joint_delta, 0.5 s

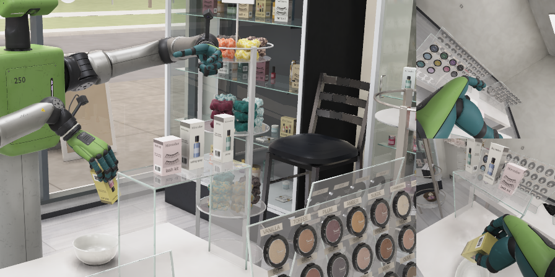R joints 75 36 -84 137 40 -79 101, 393 14 265, -4 37 -93, 99 14 1, 34, tips 15 21 124, 20 71 125, 4 71 125, -13 70 121, -27 67 109. L joints -56 103 69 108 153 -27 40, 532 219 571, 1 -100 -9, -99 -2 11, 96, tips 15 12 123, 24 -106 124, 6 -106 125, -10 -40 66, -22 -39 59. Camera 1708 -1203 822, -60 76 -25, 78 62 2

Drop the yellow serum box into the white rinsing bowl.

R499395365468426360483485t500521495i500489497m501493498r500497500l500500500 Lt500499500i500500500m500500500r500500499l501500499
